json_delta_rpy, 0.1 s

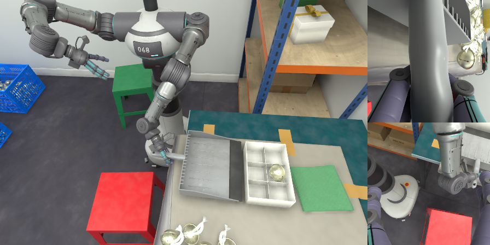R 303 -82 356, -20 71 -67, 93 36 10, 83, tips 0 -50 96, 8 49 97, -8 49 97. L 468 121 53, 67 59 -45, 58 -4 81, 0, tips 0 -5 91, 8 8 92, -8 16 89. Camera 817 271 776, -59 -14 -79, -14 99 -7

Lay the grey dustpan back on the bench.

{"left": {"position": {"x": -0.6, "y": 1.3, "z": -6.2}, "rotation": {"roll": 0.8, "pitch": 0.2, "yaw": 0.0}}}
